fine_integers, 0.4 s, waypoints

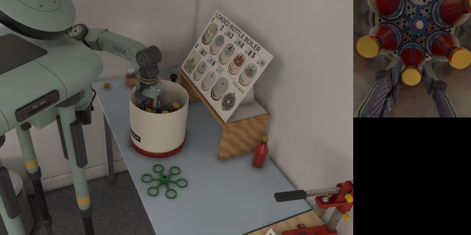R 480 -121 929, 1 0 -100, 12 -99 0, 33. Base. Camera -390 -830 1810, 65 43 -63, 59 -81 6
48026,-12051,92875,-31315,-1949,-142,3282,0,0,0

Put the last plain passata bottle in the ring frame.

48021,-12057,94729,-31306,-1943,-159,3602,-7,-7,0
